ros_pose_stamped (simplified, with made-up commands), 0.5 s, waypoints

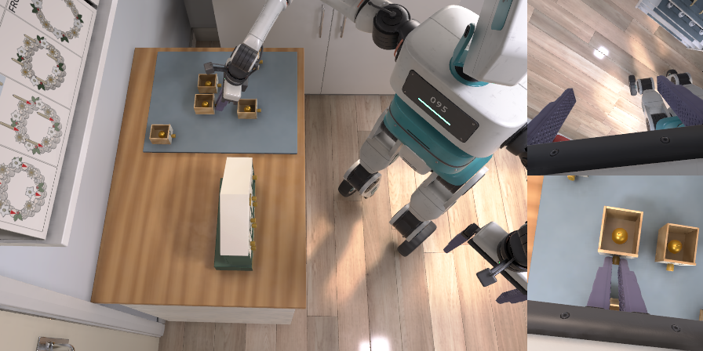R 447 -524 908, 28 -25 -93, -67 -74 0, 11. L 377 315 1184, 0 0 -100, 0 -100 0, 128. Base. Camera 801 175 2126, -23 -31 -92, -76 65 -3
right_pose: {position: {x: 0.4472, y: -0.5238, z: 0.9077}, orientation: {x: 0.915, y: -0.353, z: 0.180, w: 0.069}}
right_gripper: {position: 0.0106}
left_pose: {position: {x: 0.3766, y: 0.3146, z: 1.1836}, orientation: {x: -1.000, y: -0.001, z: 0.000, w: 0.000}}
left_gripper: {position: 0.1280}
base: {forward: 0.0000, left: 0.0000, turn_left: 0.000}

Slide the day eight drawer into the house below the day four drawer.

right_pose: {position: {x: 0.4382, y: -0.4405, z: 0.9464}, orientation: {x: 0.919, y: -0.345, z: 0.180, w: 0.067}}
right_gripper: {position: 0.0000}
left_pose: {position: {x: 0.3765, y: 0.3147, z: 1.1836}, orientation: {x: -1.000, y: -0.001, z: 0.000, w: 0.000}}
